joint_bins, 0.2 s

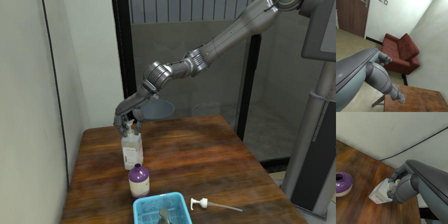R joints 5 49 100 17 -84 63, 543 -642 168, 1 0 -100, 56 -83 0, 23, tips 14 36 147, 26 76 149, 5 78 149, -15 70 145, -33 72 130. L joints 10 19 128 1 -77 94, 644 323 328, 71 -47 -52, -51 -85 8, 114, tips 18 13 147, 25 -124 148, 5 -124 149, -15 -125 145, -33 -123 122. Torso joints 820. Camera 1051 -113 647, -72 -50 -48, -56 83 -2

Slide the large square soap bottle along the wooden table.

148 114 110 103 81 179 17 128 128 128 128 128 128 128 128 128 128 128 128 128 128 128 128 128 128 128 128 128 255 128 128 128 128 128 128 128 128 128 128 128 128 128 128 128 128
